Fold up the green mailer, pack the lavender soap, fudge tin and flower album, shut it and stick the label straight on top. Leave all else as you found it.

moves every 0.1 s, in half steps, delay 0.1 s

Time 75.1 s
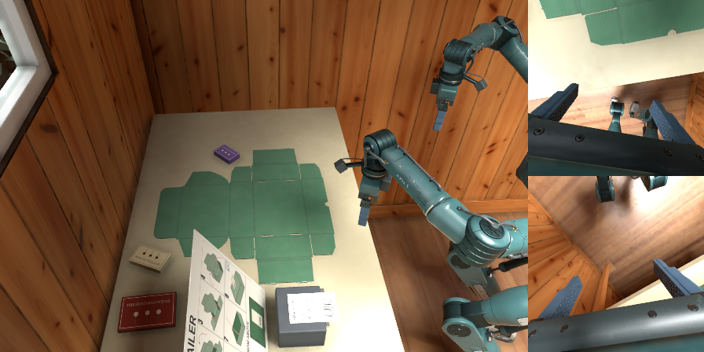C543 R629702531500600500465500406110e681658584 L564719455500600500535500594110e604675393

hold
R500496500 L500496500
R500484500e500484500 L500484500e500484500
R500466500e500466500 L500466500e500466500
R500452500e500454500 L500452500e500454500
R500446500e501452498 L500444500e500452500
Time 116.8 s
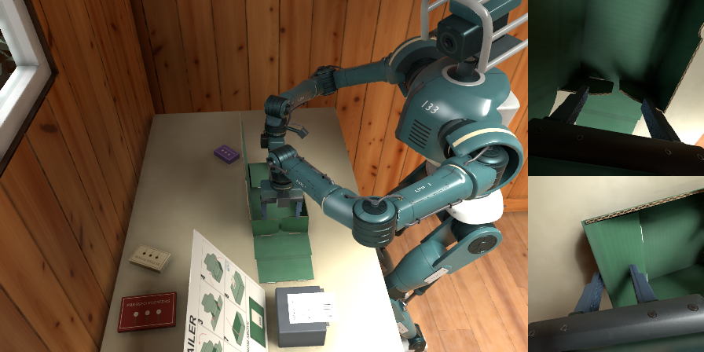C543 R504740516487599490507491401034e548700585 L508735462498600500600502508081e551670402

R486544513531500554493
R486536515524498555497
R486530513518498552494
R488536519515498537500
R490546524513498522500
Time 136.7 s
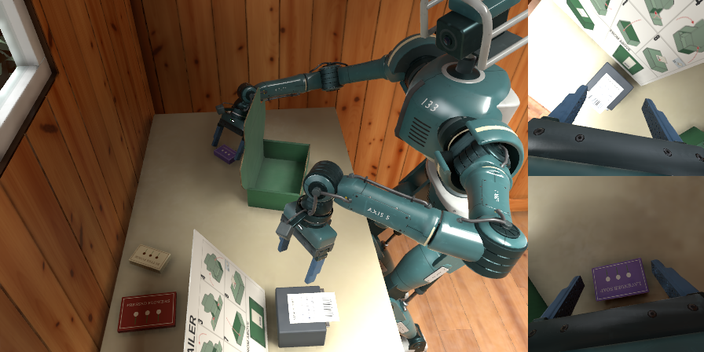C543 R462748548461582458427500568104e555701594 L512691390480597487445500584084e592648369

R500518500500500500460
R500506500500500500460
R501502498500500500460
R501502498500500500460
R500502500500500500490
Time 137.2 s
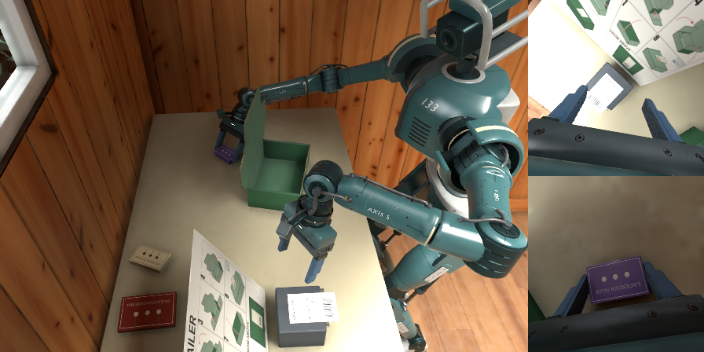C543 R462751548461582458427500568079e555703593 L513691390480597487445500584084e592648369

R500500500500500500490
R500492500500500500490
R500480500
R497458501
R498448499 L500500500
R500452500
R502468501
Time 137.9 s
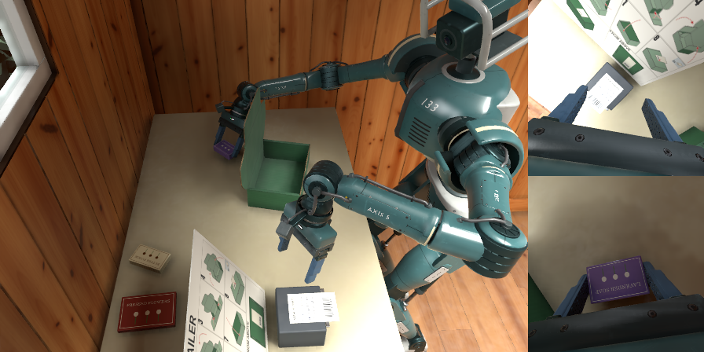C543 R462744548461582458427500568079e555700594 L512691391480597487445500584084e592648369

R499484502
R498494499
hold
hold
R510494512500498500500
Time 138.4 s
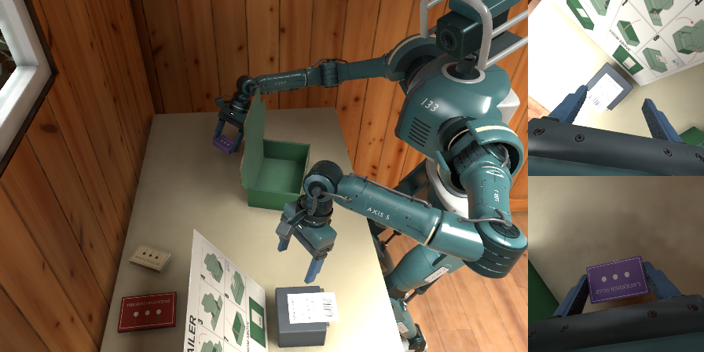C543 R462740548461582458427500568079e554699595 L512691391480597487445500584084e592648369

R521486529499494497500
R539474556498490495500
R555462577497486492500
R567454593497484492500
R576450597498482490500
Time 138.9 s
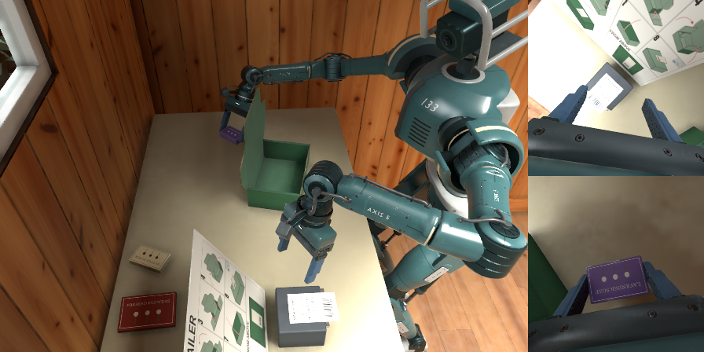C543 R471734561468583454422504562079e563695607 L512691391480597487445500584084e592648369

R588448588502476487500
R600448564505472487500
R611452521510468485500
R617456481517466484500
R620460454522466484500
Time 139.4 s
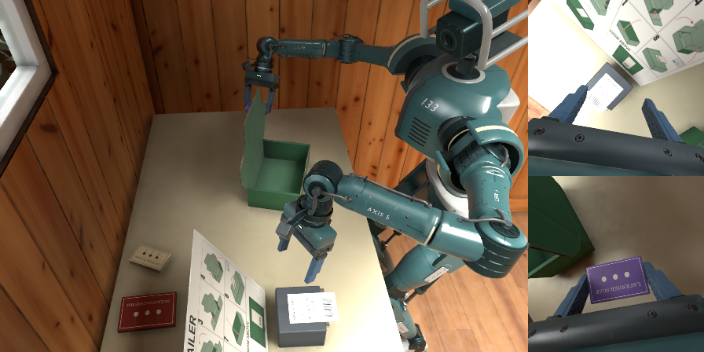C543 R496721575488588454411511544079e575686620 L512691391480597487445500584084e592648369

R613466441521468486500
R585478413513472491500
R550492389504480497500
R512506371494488504500
R486516369487494509500
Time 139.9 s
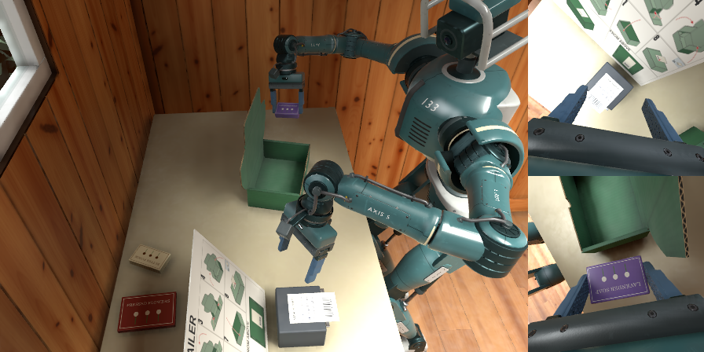C543 R517715554503593463404513523079e571687617 L512691391480597487445500584084e592648369

R473520367485498512500
R471520368485500512500
R472520366485500512500
R472522366485500512500
R473526369484500514500
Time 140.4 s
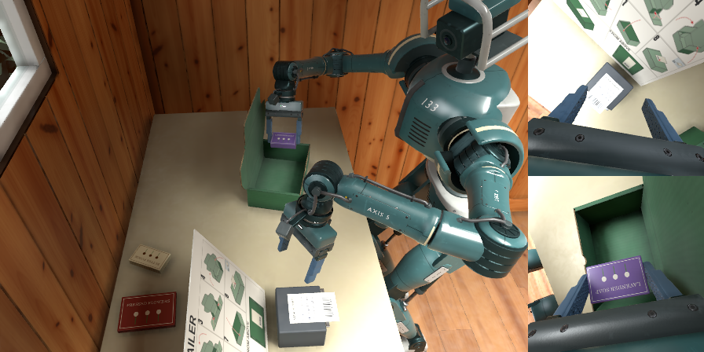C543 R511721519495587452402506520079e557697599 L512691391480597487445500584084e592648369

R473538381485500512500
R480568420489500508500
R489596461
R497606489
R501598498
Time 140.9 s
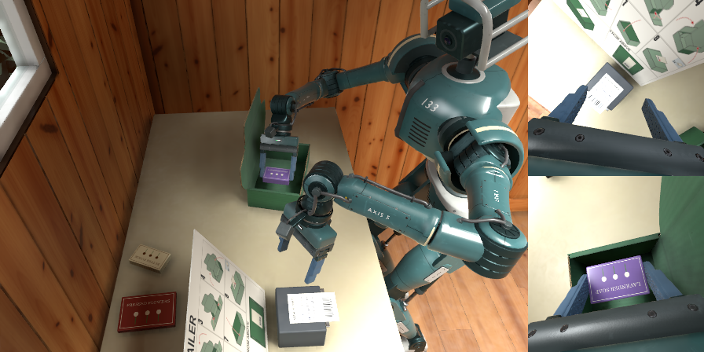C543 R506737498490582444402501519079e555708588 L512691391480597487445500584084e592648369

R501574503
R499546502499500502512
R499522502
hold
hold
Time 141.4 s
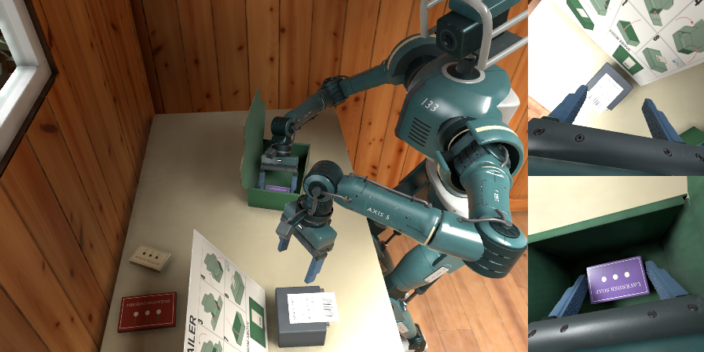C543 R506750498489582443402500519091e558711587 L513691391480597487445500584084e592648369

hold
R500502500
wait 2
R500488500
R500472500
R498442499
R500420500500500500469
